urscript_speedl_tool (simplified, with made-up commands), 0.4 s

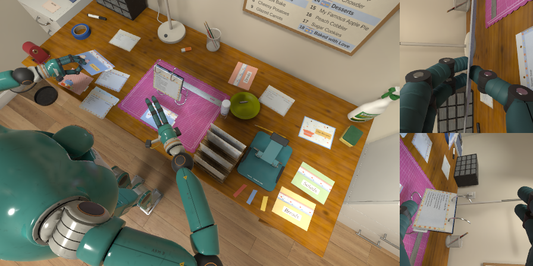R -180 663 327, -49 15 86, 2 -98 19, 119, tips 0 -69 146, 12 68 147, -12 68 147. L -574 752 640, 81 27 53, -19 96 -20, 0, tips 0 10 145, 12 -3 146, -12 -2 147. Base. Camera 948, -1 94 35, 100 1 0

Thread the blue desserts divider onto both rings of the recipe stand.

right: speedl(in_tool([0.000, 0.000, 0.000, 0.00, 0.00, 0.00]), a=5)
right: rq_move(13)
right: set_thumb([0.000, 0.000, 0.000])
right: set_index([0.000, 0.000, 0.000])
right: set_middle([0.000, 0.000, 0.000])
left: speedl(in_tool([0.075, -0.201, 0.194, -0.21, 0.03, -0.31]), a=5)
left: rq_move(255)
left: set_thumb([0.000, 0.000, 0.000])
left: set_index([0.000, 0.000, 0.000])
left: set_middle([0.000, 0.000, 0.000])
set_base([0.000, 0.000, 0.000])
